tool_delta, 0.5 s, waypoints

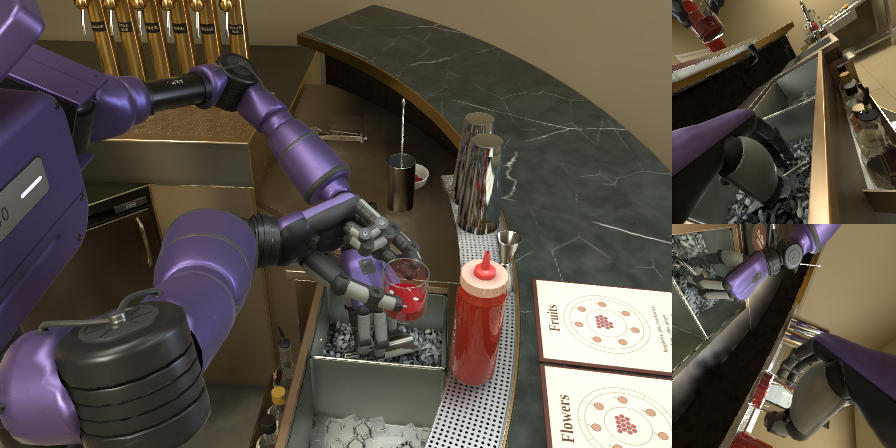R 90 756 863, 86 36 -36, 38 0 92, 74, tips 27 29 218, 42 129 220, 11 129 219, -18 75 98, -39 73 89. L 32 1164 1093, 1 98 -22, -34 21 92, 29, tips 26 -54 218, 42 -110 220, 11 -110 219, -17 -71 115, -37 -68 104. Camera 1926, -2 59 81, 100 3 0

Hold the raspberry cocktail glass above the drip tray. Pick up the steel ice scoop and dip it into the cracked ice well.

R500500500500500500485t501531494i498485497m499485496r500501500l501499501 L500500501500500500501t501500500m500499500r500500500l501501500
